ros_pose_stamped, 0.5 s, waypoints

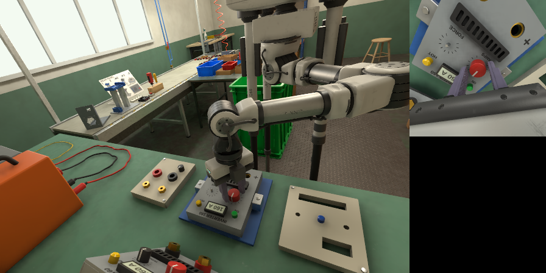R 699 -19 61, 1 0 -100, -83 56 -1, 41. Camera 1027 161 468, -70 -51 -50, -49 85 -17
pose: {position: {x: 0.6990, y: -0.0191, z: 0.0609}, orientation: {x: -0.469, y: 0.883, z: -0.001, w: 0.004}}
gripper: {position: 0.0414}

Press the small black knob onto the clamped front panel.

pose: {position: {x: 0.6956, y: -0.0312, z: 0.0803}, orientation: {x: -0.479, y: 0.878, z: -0.001, w: 0.003}}
gripper: {position: 0.0417}
